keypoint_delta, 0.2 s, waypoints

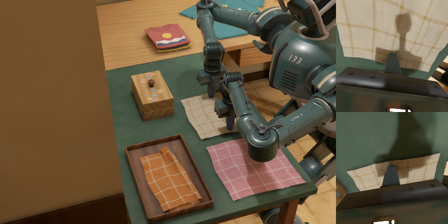R 144 1047 1383, 0 100 0, 96 0 29, 0. L 197 1048 1186, 1 100 0, 96 -1 29, 0. Base. Camera 1062, -2 63 77, 100 3 0

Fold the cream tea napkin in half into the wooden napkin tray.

R501496501462500488536500510 L500497501538499510461500487 B500500500
